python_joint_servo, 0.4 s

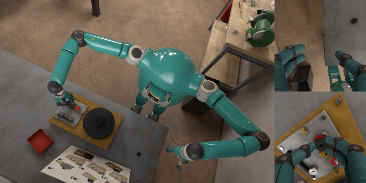R joints 84 94 -91 89 104 -69 -141, 437 -506 101, 0 1 -100, -88 47 1, 15, tips 0 -17 145, 12 16 146, -12 15 146. L joints 106 80 -85 117 -75 82 -33, 413 243 216, 1 0 -100, -3 -100 0, 62, tips 0 40 146, 12 -39 146, -12 -39 147. Torso joints 469. Base. Camera 611 -41 1103, -44 -9 -89, -46 88 14
right.servo_j([1.474, 1.637, -1.585, 1.562, 1.813, -1.203, -2.459])
right.gripper.move(0.015)
right.move_thumb(0.000, -0.017, 0.145)
right.move_index(0.012, 0.016, 0.146)
right.move_middle(-0.012, 0.015, 0.146)
left.servo_j([1.854, 1.396, -1.485, 2.044, -1.314, 1.437, -0.585])
left.gripper.move(0.062)
left.move_thumb(0.000, 0.040, 0.146)
left.move_index(0.012, -0.039, 0.146)
left.move_middle(-0.012, -0.039, 0.147)
torso.move(0.469)
base.move(0.000, 0.000, 0.000)

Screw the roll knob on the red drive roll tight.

right.servo_j([1.503, 1.636, -1.626, 1.559, 1.821, -1.196, -1.565])
right.gripper.move(0.000)
right.move_thumb(0.000, 0.006, 0.134)
right.move_index(0.012, -0.002, 0.138)
right.move_middle(-0.012, -0.003, 0.139)
left.servo_j([1.851, 1.394, -1.486, 2.042, -1.314, 1.436, -0.586])
left.move_index(0.012, -0.039, 0.147)
